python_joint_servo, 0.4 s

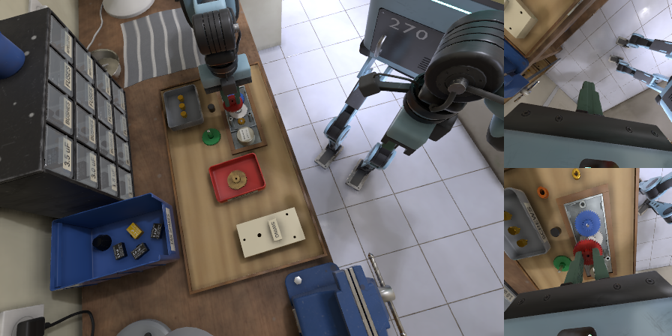R joints 118 61 -90 109 -88 91 -4, 474 -319 977, 2 0 -100, -80 60 -2, 18. L joints 129 23 -84 105 106 -98 -4, 425 55 1086, 0 0 -100, -100 -4 0, 0. Torso joints 427. Base. Camera 723 12 1532, -22 -28 -93, -62 78 -9
right.servo_j([2.056, 1.065, -1.573, 1.909, -1.541, 1.596, -0.078])
right.gripper.move(0.018)
left.servo_j([2.255, 0.396, -1.467, 1.832, 1.851, -1.705, -0.062])
left.gripper.move(0.000)
torso.move(0.427)
base.move(0.000, 0.000, 0.000)

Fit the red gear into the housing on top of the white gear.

right.servo_j([2.041, 1.091, -1.575, 1.954, -1.546, 1.588, -0.059])
right.gripper.move(0.013)
